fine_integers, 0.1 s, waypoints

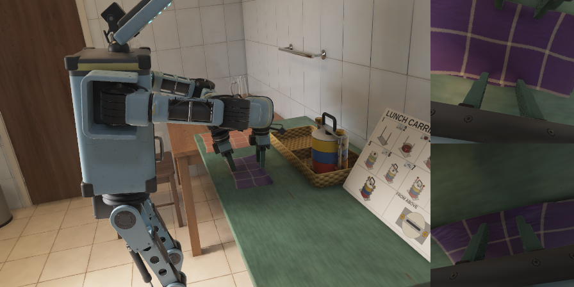R 470 -9 893, -8 0 -100, -6 -100 0, 45. L 356 -2 893, 24 -2 -97, -7 -100 0, 45. Base. Camera 129 -1244 1482, 13 92 -36, 98 -18 -11
47038,-919,89330,-31354,936,1250,4515,35607,-152,89341,31042,-1069,3747,4482,0,0,0

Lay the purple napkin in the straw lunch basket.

47102,-1013,88000,-31345,949,1209,4515,35719,-168,87841,30967,-1234,3771,4482,15,5,6
